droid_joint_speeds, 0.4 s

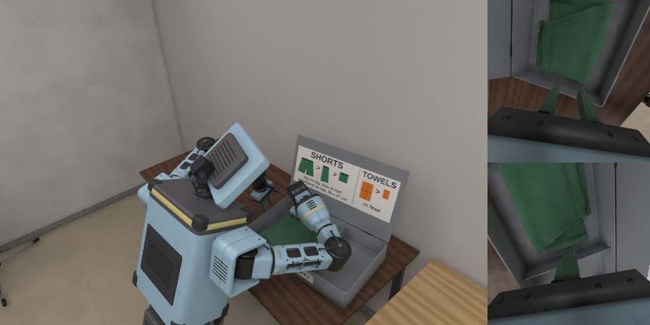R joints 98 34 -69 110 65 -99 -24, 518 -133 201, 28 2 -96, 96 6 28, 0. L joints 126 25 -98 114 84 -80 4, 460 51 220, 25 -4 -97, -97 -7 -24, 34. Torso joints 426. Base. Camera -393 -887 1267, 52 67 -53, 75 -66 -9

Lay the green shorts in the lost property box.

[0.00, -0.27, -0.24, -0.62, -0.34, 0.25, -0.19, 1.00, 0.00, 0.00, 0.00, 0.00, 0.00, 0.00, 0.00, 0.69, 0.000, 0.000, 0.000, 0.000]
